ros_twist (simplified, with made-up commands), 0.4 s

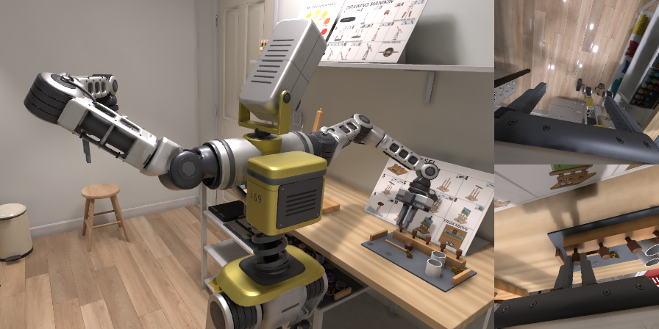R -46 -578 67, 1 44 -90, -100 3 0, 14. L 382 315 329, 0 0 -100, 0 -100 0, 110. Base. Camera -662 505 612, 80 -52 -29, -54 -84 3

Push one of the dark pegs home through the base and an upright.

right_twist: {linear: {x: 0.000, y: 0.000, z: 0.036}, angular: {x: 0.00, y: 0.00, z: 0.00}}
right_gripper: {position: 0.000}
left_twist: {linear: {x: 0.000, y: 0.000, z: 0.000}, angular: {x: 0.00, y: 0.00, z: 0.00}}
left_gripper: {position: 0.110}
cmd_vel: {linear: {x: 0.000, y: 0.000}, angular: {z: 0.000}}
